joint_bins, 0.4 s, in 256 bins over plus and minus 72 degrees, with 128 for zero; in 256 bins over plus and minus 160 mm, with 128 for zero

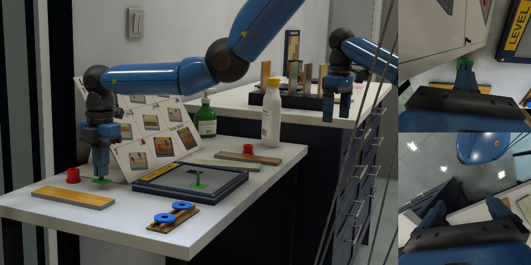R joints 5 -23 136 0 -113 -5, 280 -233 1025, 0 0 -100, 0 100 0, 94. L joints 23 30 56 0 -86 77, 564 423 928, 0 0 -100, -99 -17 0, 2. Torso joints 845. Base. Camera -417 1165 1290, 65 -73 -21, -74 -67 2

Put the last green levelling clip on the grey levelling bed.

128 128 128 128 128 128 255 123 105 176 128 104 133 11 128 128 128 128
